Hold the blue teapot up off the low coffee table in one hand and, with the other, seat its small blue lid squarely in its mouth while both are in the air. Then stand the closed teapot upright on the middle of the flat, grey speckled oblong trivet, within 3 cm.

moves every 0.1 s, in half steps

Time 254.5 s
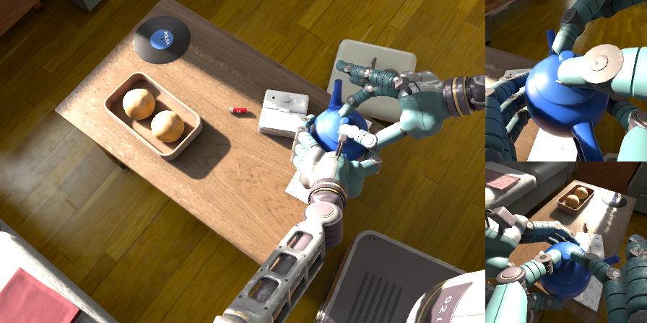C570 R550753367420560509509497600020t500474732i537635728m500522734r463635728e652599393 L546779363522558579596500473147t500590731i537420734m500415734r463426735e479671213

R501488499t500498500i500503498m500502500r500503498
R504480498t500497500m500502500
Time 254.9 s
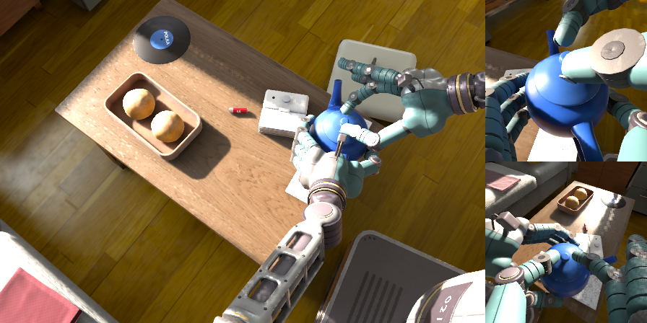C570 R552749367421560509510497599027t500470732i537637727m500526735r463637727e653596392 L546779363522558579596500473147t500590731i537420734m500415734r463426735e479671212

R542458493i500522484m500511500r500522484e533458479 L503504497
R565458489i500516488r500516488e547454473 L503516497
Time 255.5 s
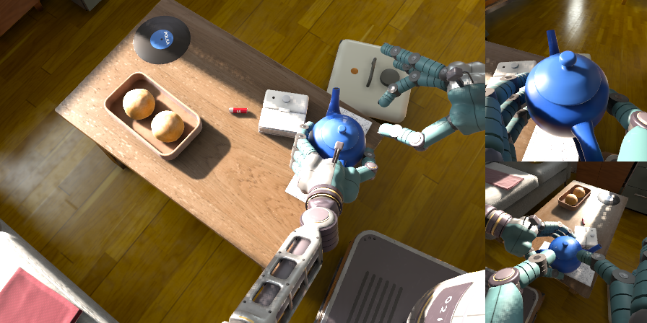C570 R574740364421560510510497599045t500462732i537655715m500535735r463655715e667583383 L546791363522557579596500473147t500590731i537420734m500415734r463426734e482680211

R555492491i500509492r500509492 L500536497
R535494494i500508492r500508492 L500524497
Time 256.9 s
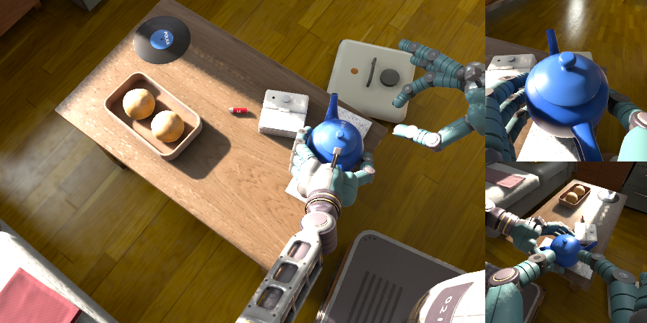C570 R580740364421560509510497600045t500462732i537664706m500535735r463664706e672581380 L546797363522557579596500473153t500593731i537417734m500412734r463423735e485687210

L500492497t500510500i500488500m500490500r500482499
L498490493t500511500i500485500m500486500r500478500
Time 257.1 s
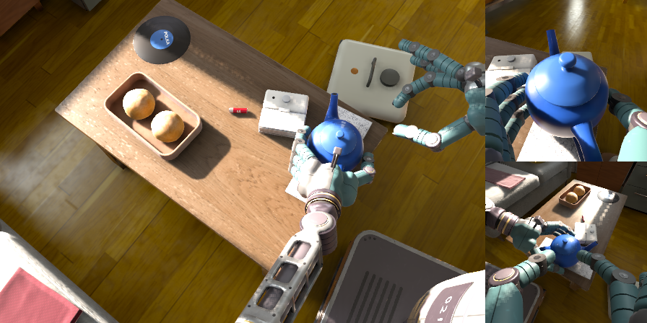C570 R580740364421560509510497600045t500462732i537664706m500535735r463664706e672581380 L546796363522557579596500473165t500599732i537409735m500406734r463412735e485687210

L497484489t500512500i500484500m500483500r500479500
L495472479t500511501i500487500m500489501r500482500
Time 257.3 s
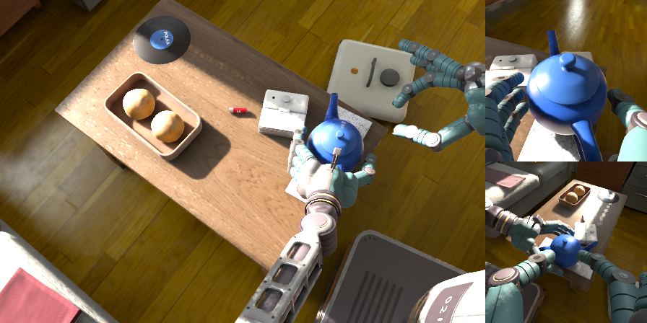C570 R580740364421560509510497600045t500462732i537664706m500535735r463664706e672581380 L546795362522557579596500473183t500606731i537399735m500394734r463398735e485686209

L492460468t500509501i500488500m500488500
L487444452i500491500m500494500r500493500
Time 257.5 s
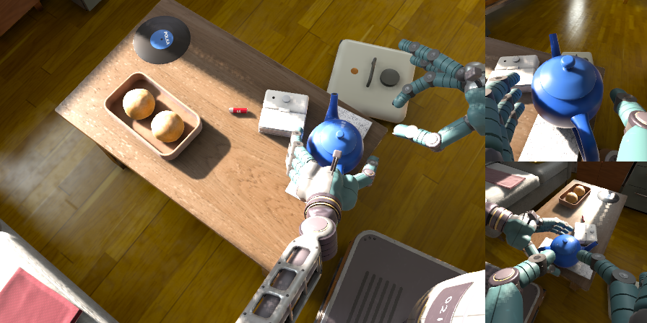C570 R580740364421560509509497600045t500462732i537664706m500535735r463664706e672581380 L545791358521557579597500474195t500611732i537392735m500388735r463390734e483683207

L486430441500502500500t500506500m500498500r500497500
L482418431t500503500
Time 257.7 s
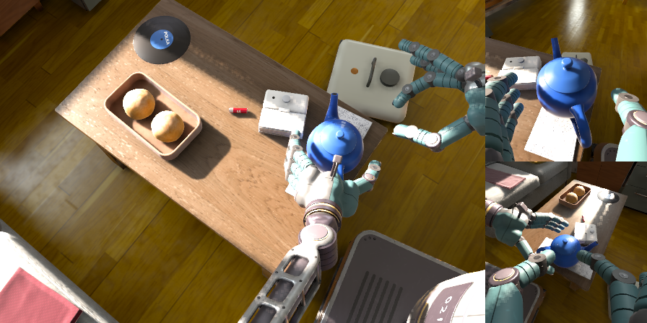C570 R580740364421560509509497600045t500462732i537664706m500535735r463664706e672581380 L543784352521558579597501474199t500614732i537388735m500387735r463388734e480677202

L480414427
L482420431
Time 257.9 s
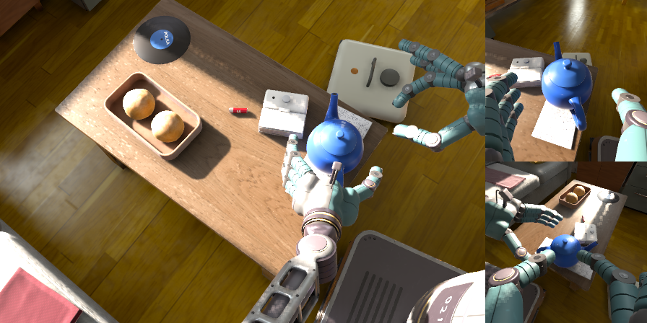C570 R580740364421560509509497600045t500462732i537664706m500535735r463664706e672581380 L541775345521558579597501474199t500615732i537388735m500388735r463388734e476669195

L485430443
L490448458
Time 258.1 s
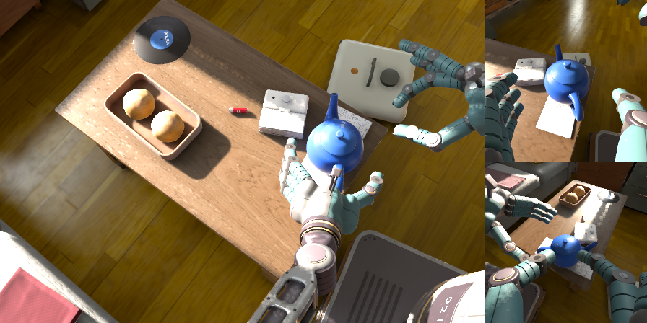C570 R580740364421560509510497600045t500462732i537664706m500535735r463664706e672581380 L540769339521558579596501474199t500615732i537388735m500388735r463388734e474662190

L493466472
L497482486
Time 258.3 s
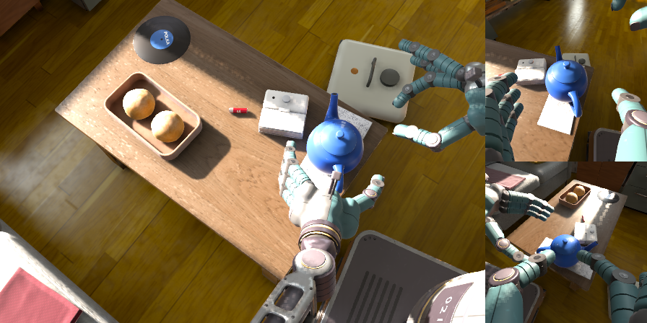C570 R580740364421560509509497600045t500462732i537664706m500535735r463664706e672581380 L539766337521558579596501474199t500615732i537388735m500388735r463388734e473658187

hold
hold
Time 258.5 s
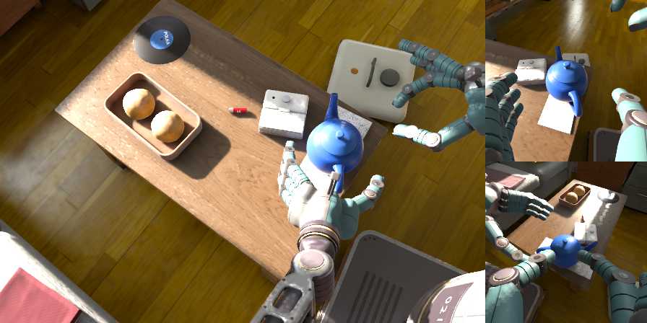C570 R580740364421560509509497600045t500462732i537664706m500535735r463664706e672581380 L539766337522558579596500473199t500615732i537388735m500388735r463388734e473657186

hold
hold
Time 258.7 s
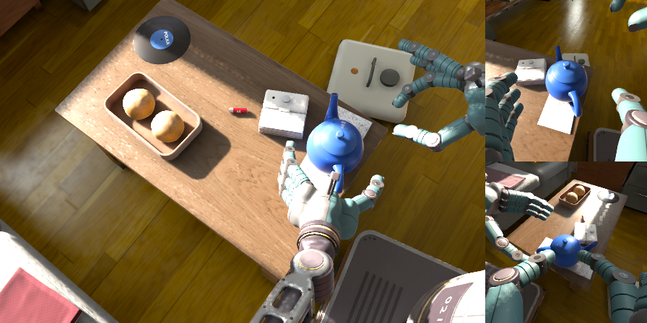C570 R580740364421560509509497600045t500462732i537664706m500535735r463664706e672581380 L539766337522557579596500473199t500615732i537388735m500388735r463388734e473657186

hold
hold
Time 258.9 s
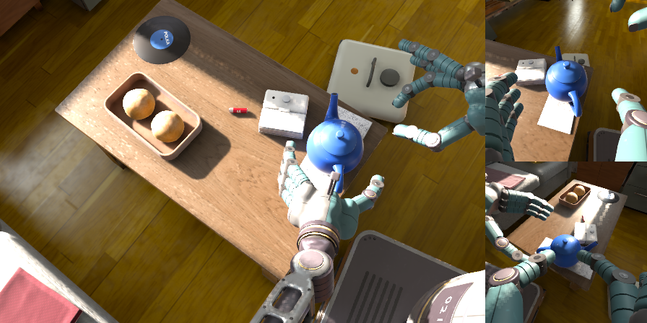C570 R580740364421560509509497600045t500462732i537664706m500535735r463664706e672581380 L539766337522557579596500473199t500615732i537388735m500388735r463388734e473657186

hold
hold
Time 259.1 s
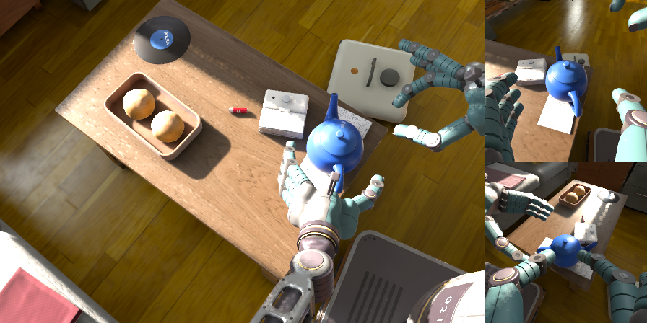C570 R580740364421560509509497600045t500462732i537664706m500535735r463664706e672581380 L539766337522557579596500473199t500615732i537388735m500388735r463388734e473657186

hold
hold
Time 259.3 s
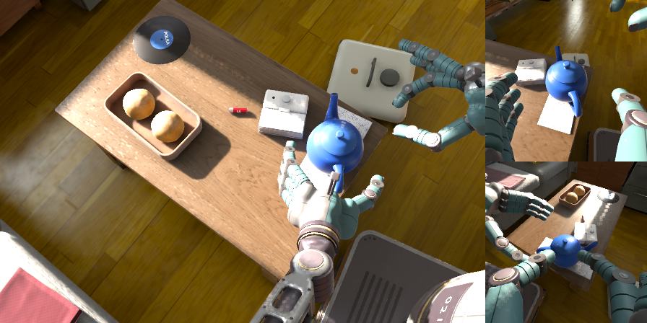C570 R580740364421560509509497600045t500462732i537664706m500535735r463664706e672581380 L539766337522557579596500473199t500615732i537388735m500388735r463388734e473657186

hold
hold
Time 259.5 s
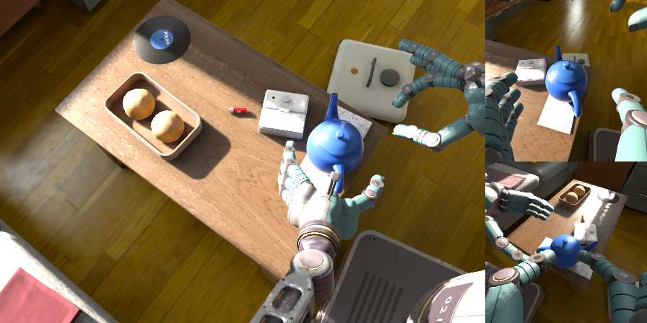C570 R580740364421560509509497600045t500462732i537664706m500535735r463664706e672581380 L539766337522557579596500473199t500615732i537388735m500388735r463388734e473657186

hold
hold
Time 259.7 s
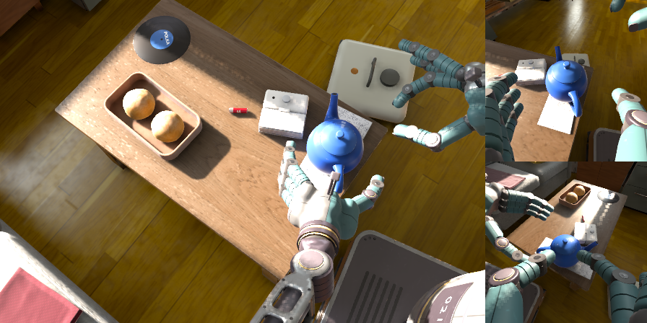C570 R580740364421560509509497600045t500462732i537664706m500535735r463664706e672581380 L539766337522557579596500473199t500615732i537388735m500388735r463388734e473657186

hold
hold
